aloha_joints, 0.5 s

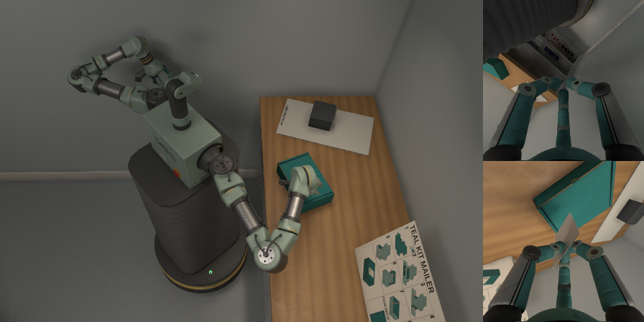R joints 97 109 -72 138 129 -97 45, 294 -434 1067, 45 12 -88, 86 21 47, 0, tips 0 -5 145, 5 5 145, -5 5 145. L joints 90 123 -69 138 157 -101 -13, 182 387 1063, 22 -42 -88, -42 78 -47, 11, tips 0 13 147, 12 -7 146, -12 -7 146. Torso joints 362. Base. Camera -411 -847 2356, 37 43 -82, 76 -65 0
[1.571, 2.150, -1.203, 2.412, 2.735, -1.754, -0.220, 0.08, 0.000, 0.013, 0.147, 0.012, -0.007, 0.146, -0.012, -0.007, 0.146, 1.691, 1.910, -1.261, 2.407, 2.247, -1.688, 0.792, 0.00, 0.000, -0.005, 0.145, 0.005, 0.005, 0.145, -0.005, 0.005, 0.145, 0.362, 0.000, 0.000, 0.000]

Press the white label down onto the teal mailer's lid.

[1.571, 2.146, -1.206, 2.409, 2.731, -1.753, -0.220, 0.08, 0.000, 0.014, 0.147, 0.012, -0.007, 0.146, -0.012, -0.007, 0.146, 1.689, 1.904, -1.261, 2.407, 2.244, -1.689, 0.798, 0.28, 0.000, 0.022, 0.124, -0.027, -0.016, 0.112, 0.027, -0.016, 0.112, 0.362, -0.097, -0.023, -0.293]
